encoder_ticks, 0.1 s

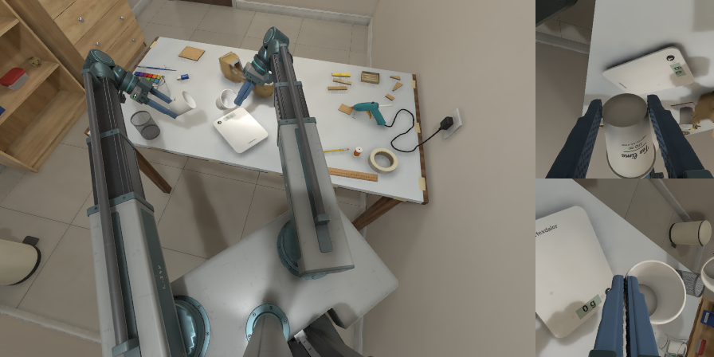R joints 25 111 108 39 -104 0, 622 -282 193, 5 65 -76, 33 70 63, 3. L joints -7 161 188 39 -108 -98, 704 -61 198, -38 -56 -74, 90 -42 -15, 48. Torso joints 635. Camera 16 -34 815, 39 -24 -89, -53 -85 0
2338,111,108,2489,868,2047,3,1963,161,188,2495,822,932,48,635

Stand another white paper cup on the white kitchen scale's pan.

2339,110,107,2488,865,2153,0,1963,161,188,2495,822,932,48,635
